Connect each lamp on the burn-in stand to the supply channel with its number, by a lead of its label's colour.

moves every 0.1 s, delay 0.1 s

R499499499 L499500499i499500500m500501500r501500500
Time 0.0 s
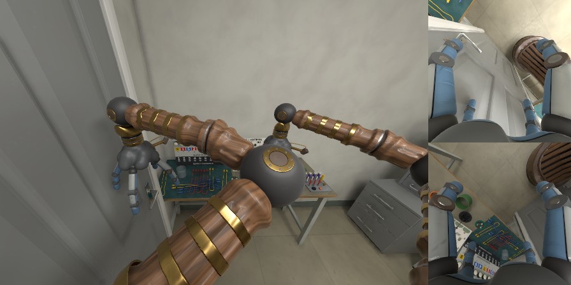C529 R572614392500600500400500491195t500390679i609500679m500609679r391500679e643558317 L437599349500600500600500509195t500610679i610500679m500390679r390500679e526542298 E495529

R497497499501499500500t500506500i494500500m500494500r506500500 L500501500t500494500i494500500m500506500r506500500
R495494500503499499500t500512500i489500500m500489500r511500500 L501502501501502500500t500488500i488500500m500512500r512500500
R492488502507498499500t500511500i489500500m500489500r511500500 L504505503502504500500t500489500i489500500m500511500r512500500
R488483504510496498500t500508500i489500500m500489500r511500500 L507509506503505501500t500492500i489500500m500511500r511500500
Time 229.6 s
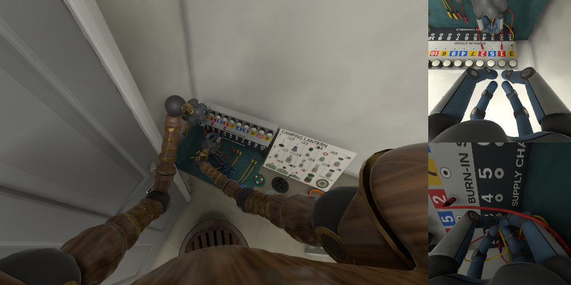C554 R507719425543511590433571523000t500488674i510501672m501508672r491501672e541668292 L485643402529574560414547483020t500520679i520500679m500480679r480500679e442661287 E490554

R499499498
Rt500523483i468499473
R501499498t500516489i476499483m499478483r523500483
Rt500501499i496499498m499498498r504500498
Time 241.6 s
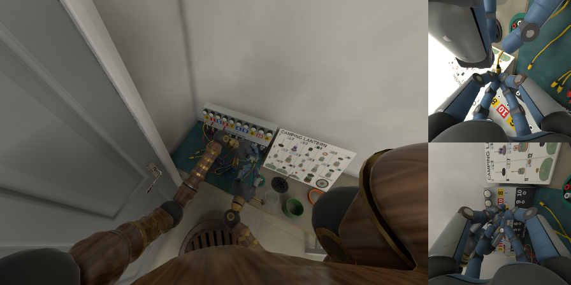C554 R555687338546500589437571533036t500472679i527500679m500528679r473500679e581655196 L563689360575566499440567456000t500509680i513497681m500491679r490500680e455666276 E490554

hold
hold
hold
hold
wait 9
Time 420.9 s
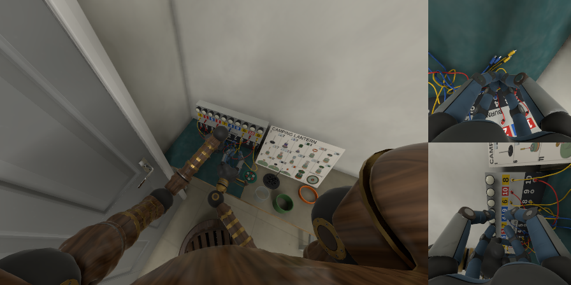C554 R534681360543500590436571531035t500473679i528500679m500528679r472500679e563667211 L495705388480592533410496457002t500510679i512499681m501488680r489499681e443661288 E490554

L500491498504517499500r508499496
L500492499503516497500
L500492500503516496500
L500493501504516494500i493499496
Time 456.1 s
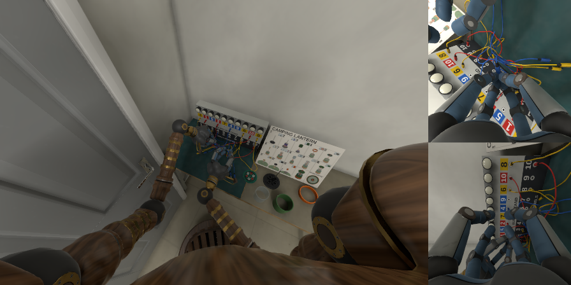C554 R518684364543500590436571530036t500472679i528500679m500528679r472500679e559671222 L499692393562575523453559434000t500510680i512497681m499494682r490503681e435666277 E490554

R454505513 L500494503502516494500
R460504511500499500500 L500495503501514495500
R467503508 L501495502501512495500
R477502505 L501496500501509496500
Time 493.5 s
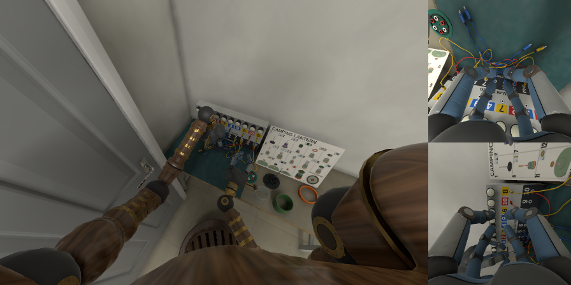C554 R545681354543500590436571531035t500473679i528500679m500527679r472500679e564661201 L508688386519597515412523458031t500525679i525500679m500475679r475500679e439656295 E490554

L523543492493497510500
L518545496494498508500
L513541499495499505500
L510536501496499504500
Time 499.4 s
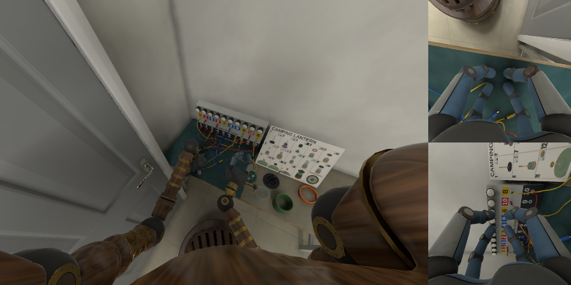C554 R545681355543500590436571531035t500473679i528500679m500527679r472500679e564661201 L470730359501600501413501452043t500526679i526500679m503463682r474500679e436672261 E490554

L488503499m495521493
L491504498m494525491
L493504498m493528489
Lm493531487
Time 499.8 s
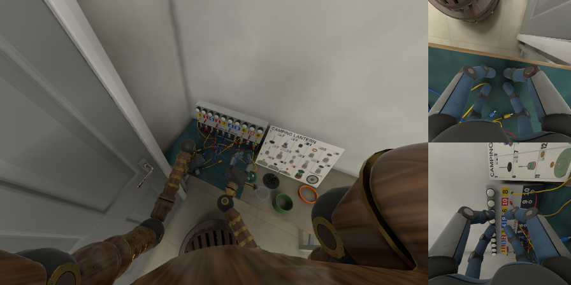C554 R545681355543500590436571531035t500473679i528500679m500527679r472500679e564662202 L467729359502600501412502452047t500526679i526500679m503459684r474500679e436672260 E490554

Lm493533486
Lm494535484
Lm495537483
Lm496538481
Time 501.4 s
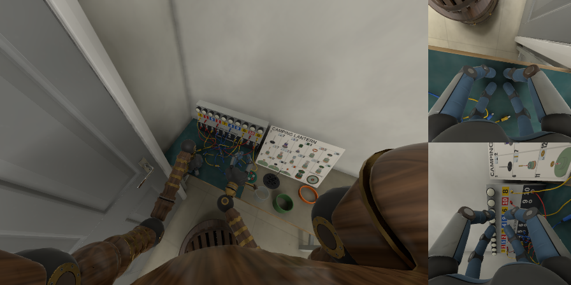C554 R545681355543500590436571531035t500473679i528500679m500527679r472500679e564661201 L466730359500600500413500451030t500526679i526500679m500476678r474500679e436672260 E490554

hold
Lr500499500
hold
R501500498e504501502
Re509501504 Li500499500
R501500498e511501505
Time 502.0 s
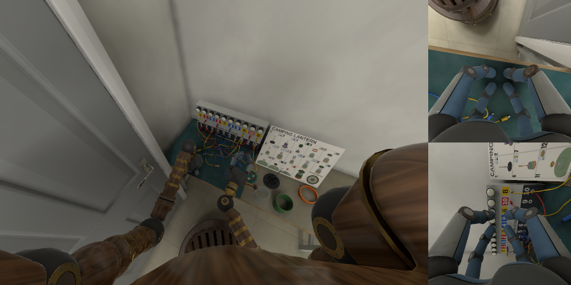C554 R545681354543500590436571531035t500473679i528500679m500527679r472500679e565661202 L466730359500600500413500451031t500526679i526500679m500475678r474500679e436672260 E490554

R502500498e512502506
R502500498e514503507
R502500498500500499500e515503508
R502500498e516502510
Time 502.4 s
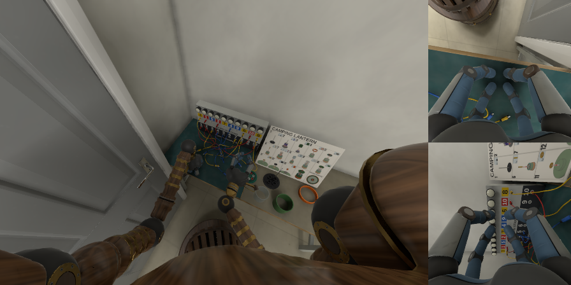C554 R546681354543500590436571530035t500473679i528500679m500527679r472500679e571662204 L466731359500600500413500451031t500526679i526500679m500475678r474500679e436672260 E490554

R501500498e517502511
R501500499e517503512
Re517503513
R500499500e516503514 Li500501500
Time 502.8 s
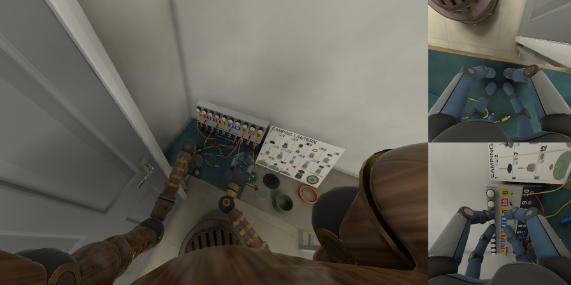C554 R547682354543499590437571530035t500473679i528500679m500527679r472500679e578663208 L466731359500600500413500451031t500526679i526500679m500475678r474500679e436672260 E490554

Re515503514
Re513503514
R498499500e512502514
R498498501e510502514 Lr499501500
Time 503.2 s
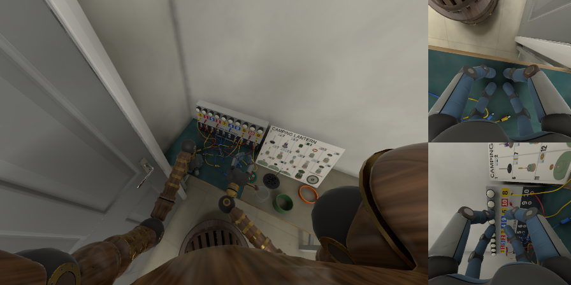C554 R547682354543499590437571530035t500473679i528500679m500527679r472500679e585664214 L466730359500600500413500451031t500526679i526500679m500475678r474500679e436672260 E490554

R498499500500500501500e509502513
R499499500e508502511
R498499500e505502510
Re503501508
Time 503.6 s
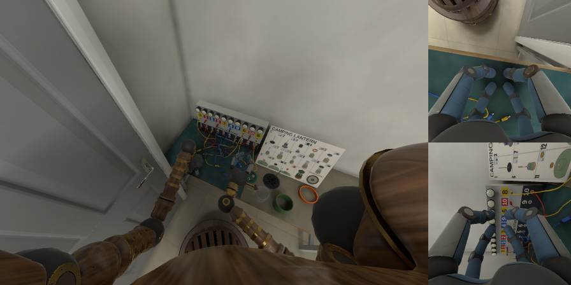C554 R546681354543500590436571530035t500473679i528500679m500527679r472500679e590665219 L466731359500600500413500451031t500526679i526500679m500475678r474500679e436672260 E490554

R499499499 Lr500499500
R499499499 Li500499500
Lt500500501
hold
Li500500501
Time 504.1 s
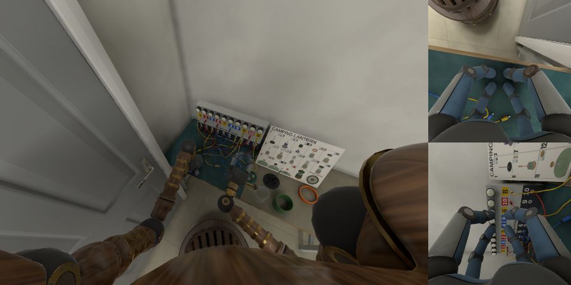C554 R546681355543500590436571530035t500473679i528500679m500527679r472500679e591665221 L466731359500600500413500451030t500525679i526500679m500475678r474500679e436672260 E490554

hold
R500499499 Lt500501500
R500496499e501498503 L500501499
R500491499e501493503 Lt500501500i500500499e499492499
R499487499e499488502 Le499487499
R500485499e499485501 Le500485499
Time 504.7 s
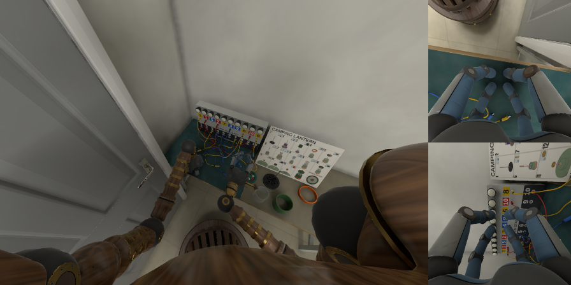C554 R546681355543500590436571530035t500473679i528500679m500527679r472500679e591665222 L466732359500600500413500451031t500526679i525500679m500475678r474500679e436672260 E490554

R500484499e499485501 Le501485499
R500486499e499487501 Lt500501500e501486499
R499489499e499490501 L500500499e500490499
R499494499e499495501 Le500495499
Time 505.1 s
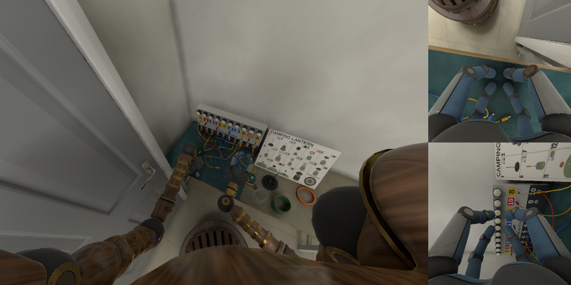C554 R546681355543500590436571530035t500473679i528500679m500527679r472500679e591665222 L466739359499600500413499451031t500526679i525500678m500475678r474500679e436672259 E490554

hold
R500499499 Li500500501m500499501
Lr500501501
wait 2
R502501498 L499496499i501500500m500498500
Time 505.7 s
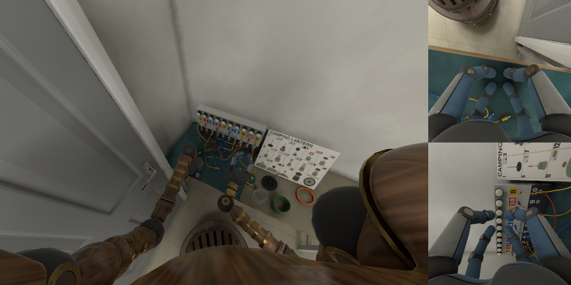C554 R546681355543500590436571530035t500473679i528500679m500527679r472500679e591665222 L466740359500600500413500451031t500526679i525500679m500475679r474500679e436672259 E490554

R505504496 L499490498
R509508494 L498480496m500499500r500500499
R512511492 L497471493m500501500
R514513491500501500500 L497462492m500501500
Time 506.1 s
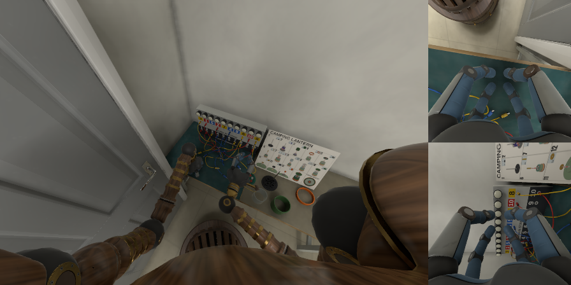C554 R548683353543500590436571530035t500473679i528500679m500527679r472500679e593664220 L466736358500600500413500451033t500526679i526500679m500473679r474500679e436672258 E490554

R514513491 L497455491i499500500
R512512492 L501456492500501499500t500497499i496500498m500504498r503500499
R509509494 L508462494499503498500t500490496i486500493m500514493r514500494
R505505496 L519471496499505497500t500499500i499500500m500501500r501500500
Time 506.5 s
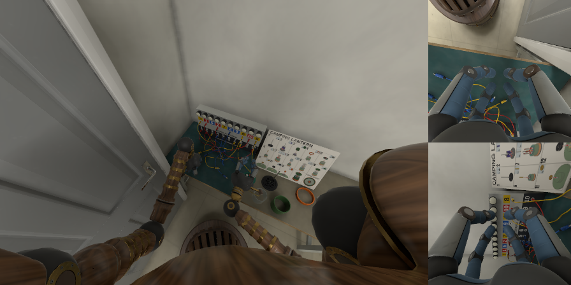C554 R554689350543500590436571531035t500473679i528500679m500527679r472500679e596662217 L465718355501600501413501451031t500526679i525500679m500475678r475500678e436673257 E490554

L530480498499507495500t500492496i488500494m500512494r512500494
L540489499498509493500t500502502i505500503m500495503r496500503
R500499499 L546495501499511492500t500496499i495500498m500505498r506500498
L550499501499511491500t500490495i486500492m500514492r514500492
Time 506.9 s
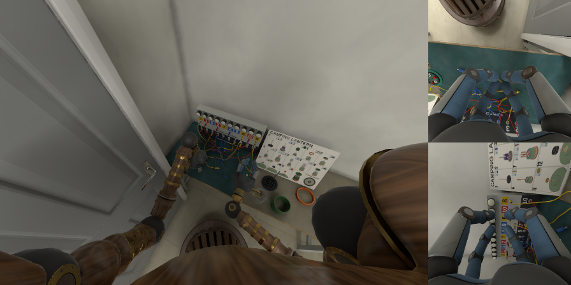C554 R555691350543500590436571531035t500473679i528500679m500527679r472500679e597662217 L478709354508600499408507461014t500518676i516500674m500485674r484500675e436671263 E490554

L551500501499511491500t500500501i501500501m500499501r499500501
L550500501500511491500t500496499i495500498m500505498r505500498
L550499502500511491500t500505504i508500506m500492506r492499506
L548502501499511491500t500499499i500500501m500501500r501499500
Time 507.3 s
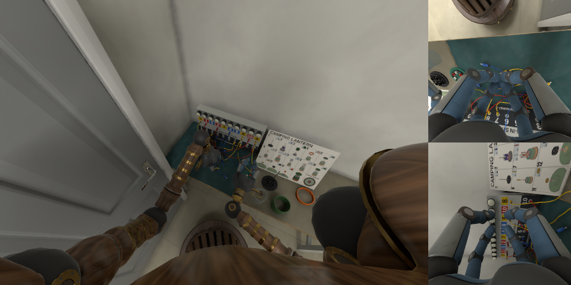C554 R555691349544500590436571531035t500473679i528500679m500527679r472500679e596661217 L501709354519598495404517477009t500516676i513500674m500487674r487501674e438669271 E490554

L543506501498510492500t500489493i484500490m500516490r516499490
L535514501496509493500t500503502i504500503m500496503r496500503
L525522502495507495500m500492505
L515528501494505497500
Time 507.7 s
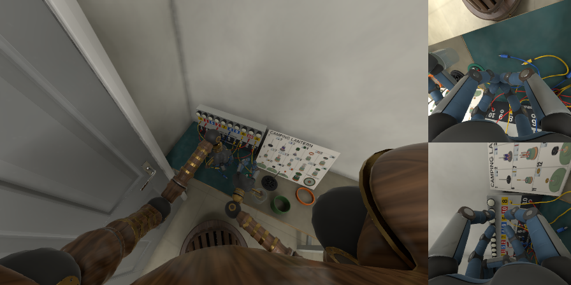C554 R555691349544500590436571531035t500473679i528500679m500527679r472500679e596661217 L520712355527595488404526491005t500513675i512501674m500488674r489500674e441665281 E490554

L507530500493504499500
L501525500494502500500r498500500
L499518500496501500500
L498510500
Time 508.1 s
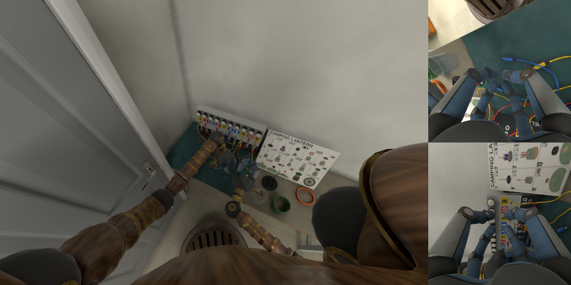C554 R555691349544500590436571531035t500473679i528500679m500527679r472500679e596661216 L524724355528593476404527494019t500519679i519500679m500481679r481500679e444661287 E490554

L499503499500500500500
hold
hold
L499500498
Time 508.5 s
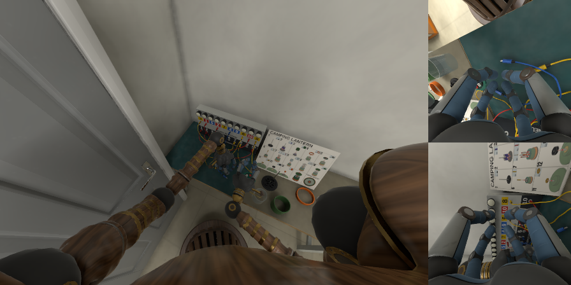C554 R555691349544500590436571531035t500473679i528500679m500527679r472500679e596661216 L524727355528593474404527494019t500520679i519500679m500481679r480500679e445660288 E490554

L498504495
L497508490500499500500
L496513484500497500500
L496517481500497501500
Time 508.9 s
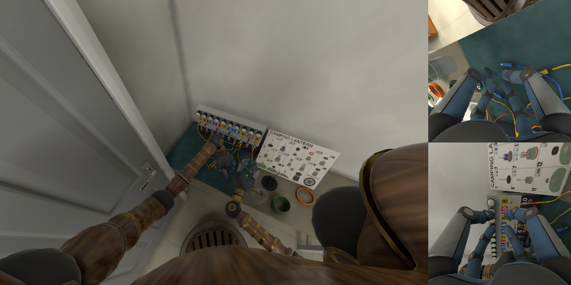C554 R555691349544500590436571531035t500473679i528500679m500527679r472500679e596661216 L524730352528593475404527493019t500520679i519500679m500481679r480500679e444662286 E490554

L497519484500498501500
L499517491
L500512496500499500500e498500499
L500506498
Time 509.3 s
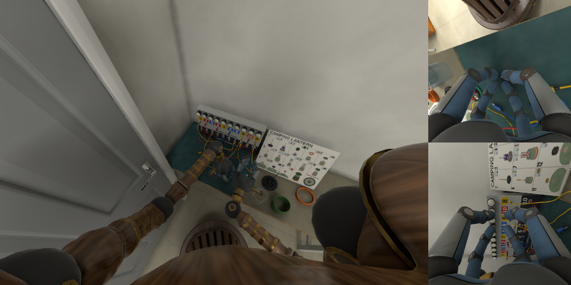C554 R555691349544500590436571531035t500473679i528500679m500527679r472500679e596661217 L523738347528593475404526490019t500520679i519500679m500481679r480500679e444665280 E490554

L499502499
hold
Lt500497500i496500499m500502500r502500500
Lt500495500i494500499m500504500r505500500
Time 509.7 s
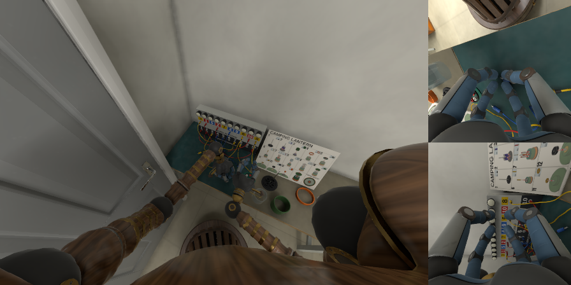C554 R555691349544500590436571531035t500473679i528500679m500527679r472500679e596661217 L523739347528593475404526489018t500519679i519500679m500481679r480500679e443665280 E490554

Lt500495500m500505500r499500500
Lt500495500i495500500m500505500r499501500
Lt500494499i496500500m500505500
Lt500494499i496500500m500505500
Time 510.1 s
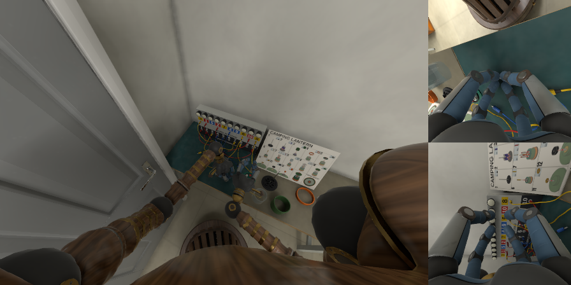C554 R555691349544500590436571531035t500473679i528500679m500527679r472500679e596661217 L523739347528593475404526489008t500514680i513500679m500486679r480499679e443665280 E490554

Lt500494499i495500500m500506500
Lt500493499i494500499m500506499
Lt500492495i490500494m500510494r510501495
Lt500481486i473500480m501527480r528501483
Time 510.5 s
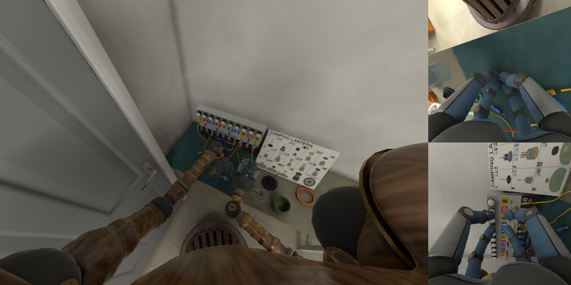C554 R555691349544500590436571531035t500473679i528500679m500527679r472500679e596662217 L523739347528593475404526489002t500511681i511500681m499489680r479499680e443665280 E490554

Lt500480485i471500478m502528479r530502481
Lt500483488i474501481m503523483r524502484
Lt500483489
Lt500486492i479501486m503518488r520502488
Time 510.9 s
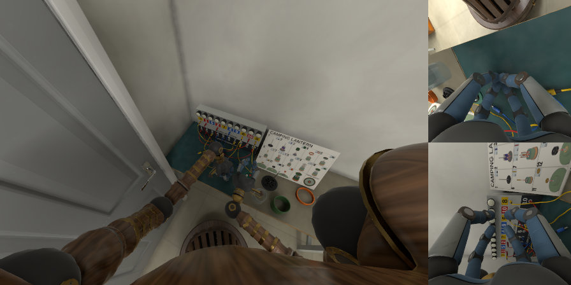C554 R555691349544500590436571531035t500473679i528500679m500527679r472500679e596661217 L523739347528593475404526489000t500509678i510499678m497494677r483498678e443665280 E490554

hold
Lm503517488
Lt500492494i486501490m503511492r515501492
Lt500502498i499501496m503498498r505501497
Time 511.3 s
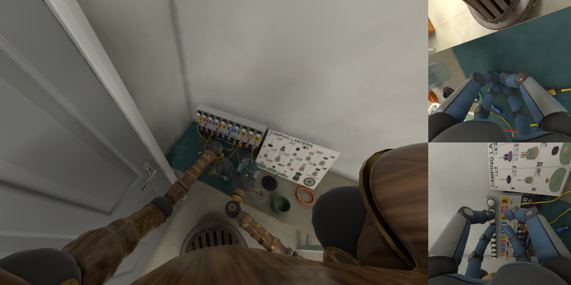C554 R555691349544500590436571531035t500473679i528500679m500527679r472500679e596661217 L523739347528593475404526489000t500509678i510499679m497493677r483499678e443665280 E490554

Lt500509501i508501500m503489502r498502501
Lt500509501i508501501m502488502
Lt500508502r497501502
Lt500505501i503500501m500496501r497501501
